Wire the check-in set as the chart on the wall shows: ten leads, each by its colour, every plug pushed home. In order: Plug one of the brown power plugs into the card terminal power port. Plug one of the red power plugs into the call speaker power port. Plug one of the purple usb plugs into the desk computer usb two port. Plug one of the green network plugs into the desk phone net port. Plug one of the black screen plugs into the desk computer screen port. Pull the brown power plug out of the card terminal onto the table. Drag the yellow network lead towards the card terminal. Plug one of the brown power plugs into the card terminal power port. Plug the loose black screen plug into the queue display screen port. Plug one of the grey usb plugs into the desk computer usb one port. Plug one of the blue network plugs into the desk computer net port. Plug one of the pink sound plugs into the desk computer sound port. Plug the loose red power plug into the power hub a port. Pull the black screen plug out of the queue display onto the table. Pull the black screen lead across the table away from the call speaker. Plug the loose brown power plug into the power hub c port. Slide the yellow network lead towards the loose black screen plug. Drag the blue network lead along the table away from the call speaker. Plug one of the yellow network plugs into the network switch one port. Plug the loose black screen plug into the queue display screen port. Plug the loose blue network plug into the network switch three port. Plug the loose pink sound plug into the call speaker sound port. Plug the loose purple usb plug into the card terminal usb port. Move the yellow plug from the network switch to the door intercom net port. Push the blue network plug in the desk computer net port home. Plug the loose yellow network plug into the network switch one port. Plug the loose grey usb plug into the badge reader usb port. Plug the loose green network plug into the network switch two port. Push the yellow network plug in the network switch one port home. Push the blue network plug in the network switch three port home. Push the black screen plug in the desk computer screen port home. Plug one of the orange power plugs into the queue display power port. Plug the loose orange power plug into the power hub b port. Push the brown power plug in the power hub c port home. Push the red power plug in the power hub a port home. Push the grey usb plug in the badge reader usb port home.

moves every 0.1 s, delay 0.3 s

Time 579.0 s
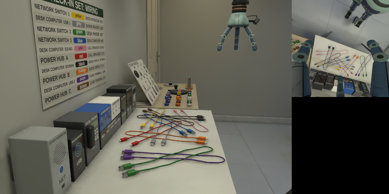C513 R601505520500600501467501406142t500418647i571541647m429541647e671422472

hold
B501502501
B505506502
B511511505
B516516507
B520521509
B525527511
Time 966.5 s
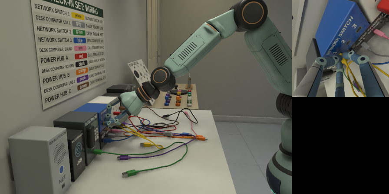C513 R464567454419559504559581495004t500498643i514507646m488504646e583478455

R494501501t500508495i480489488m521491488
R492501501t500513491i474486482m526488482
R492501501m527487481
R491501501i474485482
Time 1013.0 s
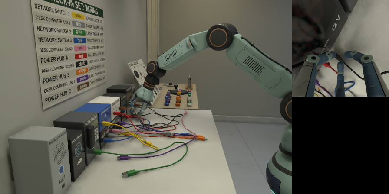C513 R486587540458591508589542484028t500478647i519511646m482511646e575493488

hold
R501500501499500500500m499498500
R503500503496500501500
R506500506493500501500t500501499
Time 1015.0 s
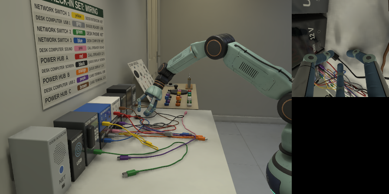C513 R496587548451581469585539466037t500474647i523513647m477513647e579503505

R507488495516504513500
R509491494518504514500
R511495494518504513500
R512499493517504512500
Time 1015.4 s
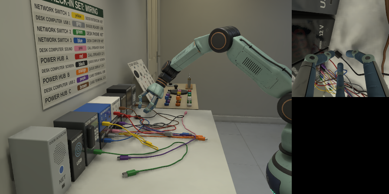C513 R497581547440578483578554470035t500475647i522512647m478512647e585491497

R511502493516503512500
R510503495514503510500
R506502498509502506500
R502501500
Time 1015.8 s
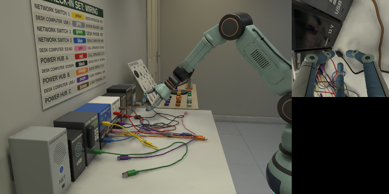C513 R502579545423564508562577484035t500475647i522512647m478512647e590482488

hold
hold
R495502496498500493500t500498500i501501500m499501500
R491503493497499486500
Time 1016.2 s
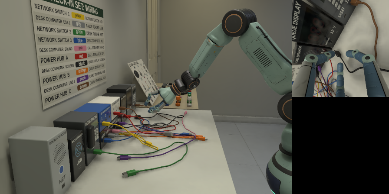C513 R503580544420559514558581490035t500475647i522512647m478512647e590481487

R489503492497499483500
R489503493497499483500
R489503493498500483500
R489503493498500483500
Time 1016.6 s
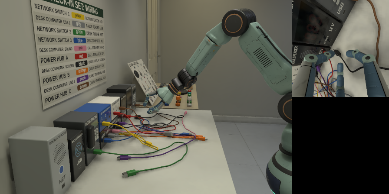C513 R501581542429569512568572488037t500473647i523513647m477513647e589481485

R489504493497500483500
R490504494497500483500
R490504494497500483500
R490505494498500484500
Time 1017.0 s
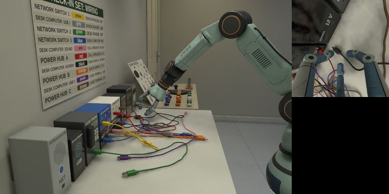C513 R496583539448585508584552486038t500473647i523513647m477513647e584485485

R493508496499500489500
R496511499
R498510501
R500507501
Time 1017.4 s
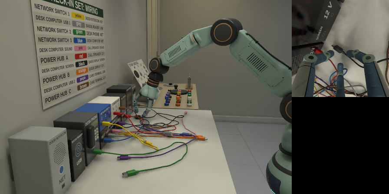C513 R493585536470595505594531484038t500473647i523513647m477513647e576492487

R500504502
R501502503
R501500504
R501498505
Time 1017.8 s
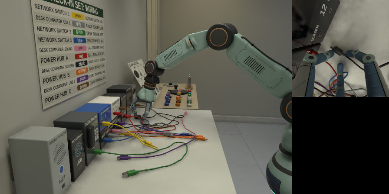C513 R492589537471596505594529484038t500473647i523513647m477513647e575494488

R501499506
R501500507
R501501507
R501502507
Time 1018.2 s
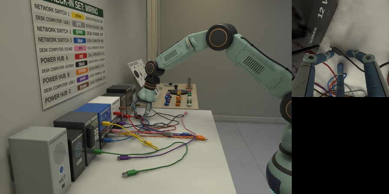C513 R493589539471596505594529484038t500473647i523513647m477513647e575494489

R501503506
R501504505
R501503504
R501503503
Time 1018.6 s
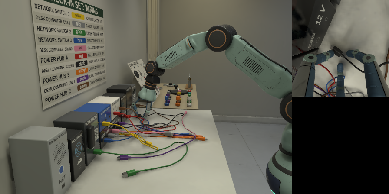C513 R493589542471596505594529484038t500473647i523513647m477513647e575496490

R500503501
Ri503501501m500502500
Ri503502501
hold
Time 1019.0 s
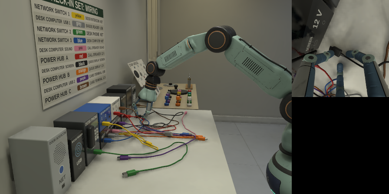C513 R493590543471596505594529484036t500473647i521512646m477512646e574496491

R500503501500499500500t500501499i501501500
R499502502500494502500t500505499i496497499m505498499
R497502504500489504500t500509497i491494496m510495496
R497502505500486506500t500512496i487492494m515493494
R497501505500487507500t500511496i487493494m513493494
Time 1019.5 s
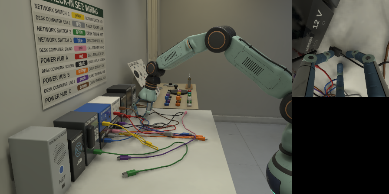C513 R493590543470595504595530488034t500475646i521512646m478512646e575496491

R498501503500491505500t500508497m509495496
R499501502500495503500t500506498i494496498m506497498
Rt500501501i498499501m502499501
Rt500497502i501501502m498502502
